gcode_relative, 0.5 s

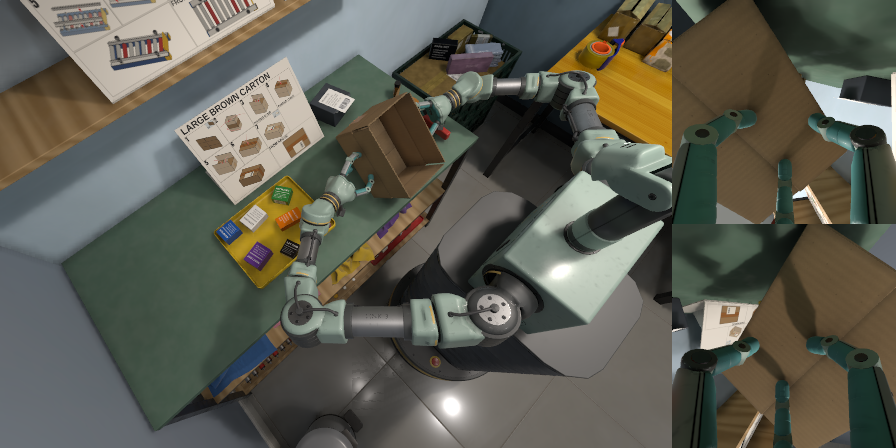R 546 -148 962, 24 94 -23, -69 34 64, 62, tips 0 -40 147, 34 17 146, -35 18 146. L 546 73 962, 25 -94 -23, 69 34 -64, 70, tips 0 40 147, 39 -21 147, -40 -21 147. Base. Camera 165 466 1782, 33 -24 -91, -68 -73 -5

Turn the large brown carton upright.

T1 G91 G1 X-0.9 Y-2.8 Z-44.7 A-6.9 B27.8 C-4.8 S65.3
T1 M100 (index) 0.7 1.2 0.7
T1 M100 (middle) 0.2 2.0 0.3
T2 G91 G1 X-0.9 Y0.5 Z-45.0 A6.5 B27.9 C4.4 S71.7
T2 M100 (index) -5.1 0.6 0.0
T2 M100 (middle) 5.2 1.6 0.1
